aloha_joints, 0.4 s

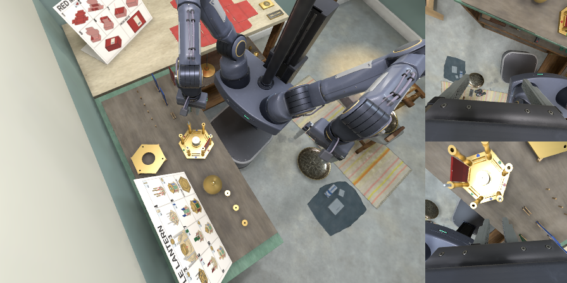R joints 0 26 33 102 -33 70 12, 412 -88 167, 0 1 -100, 57 -82 0, 26. L joints -26 -20 -21 103 -27 97 3, 266 341 304, 0 0 -100, 0 -100 0, 110. Torso joints 476. Base. Camera 662 223 908, -27 -20 -94, -70 71 5
[-0.453, -0.348, -0.366, 1.795, -0.474, 1.701, 0.055, 1.00, -0.007, 0.451, 0.573, 1.777, -0.569, 1.229, 0.210, 0.24, 0.476, 0.000, 0.000, 0.000]

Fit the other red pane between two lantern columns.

[-0.453, -0.348, -0.365, 1.795, -0.474, 1.700, 0.056, 1.00, 0.283, 0.218, 0.580, 1.969, -0.501, 1.145, -0.333, 0.24, 0.476, 0.000, 0.000, 0.000]
